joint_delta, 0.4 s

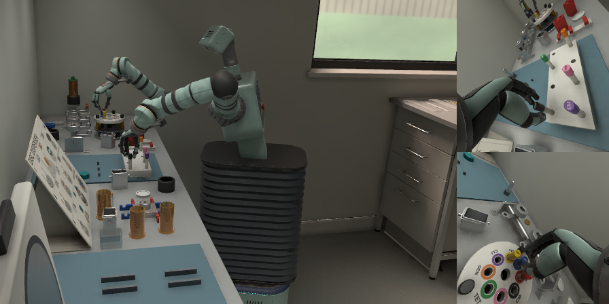R joints 81 17 -9 73 76 -115 32, 674 -56 140, 0 0 -100, 77 64 0, 20, tips 12 23 104, 19 56 105, 5 56 105. L joints 55 127 -59 124 137 -32 -19, 428 397 92, 0 0 -100, -87 50 0, 25, tips 13 -21 104, 21 -58 105, 5 -58 105. Torso joints 141. Base. Camera -25 2100 713, 5 -95 -32, -99 -8 6

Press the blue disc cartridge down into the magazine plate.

R500500500496497505495501t500499500i501500500m500500500 L500500500500500500500501t500500500i500501500m500500500 B500500500
